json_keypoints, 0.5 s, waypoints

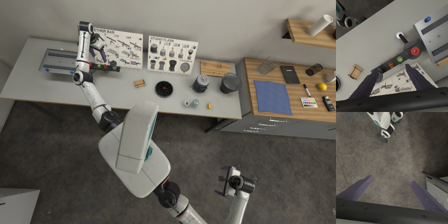R 328 -430 255, 0 0 -100, 90 43 0, 128. L 284 753 252, 0 0 -100, -37 93 -1, 87. Base. Camera 51 -82 1218, 32 18 -93, 73 -67 12
{"right": {"points": [327.9, -430.4, 374.6, 261.2, -462.1, 254.5, 394.9, -398.6, 254.7]}, "left": {"points": [284.0, 753.5, 372.4, 264.6, 802.7, 252.1, 304.4, 703.3, 252.7]}, "base": [0.0, 0.0, 0.000]}

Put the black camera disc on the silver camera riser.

{"right": {"points": [328.0, -430.3, 374.6, 261.3, -462.0, 254.5, 395.0, -398.6, 254.7]}, "left": {"points": [260.4, 770.4, 383.8, 239.8, 821.0, 263.6, 281.6, 719.0, 264.0]}}
